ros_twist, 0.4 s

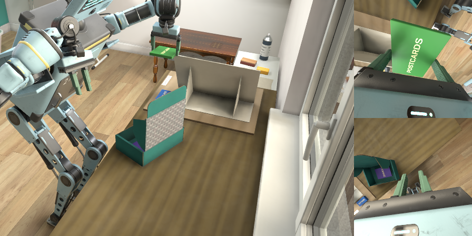R 379 -314 379, 32 -11 -94, -34 -94 -1, 30. L 439 221 333, -3 8 -100, -99 -14 2, 103. Base. Camera 1047 -1182 1002, -29 78 -56, 92 39 7

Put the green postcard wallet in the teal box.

right_twist: {linear: {x: 0.000, y: 0.000, z: 0.000}, angular: {x: 0.00, y: 0.00, z: 0.00}}
right_gripper: {position: 0.030}
left_twist: {linear: {x: 0.000, y: -0.230, z: -0.017}, angular: {x: 0.18, y: 0.03, z: -0.30}}
left_gripper: {position: 0.100}
cmd_vel: {linear: {x: 0.000, y: 0.000}, angular: {z: 0.000}}
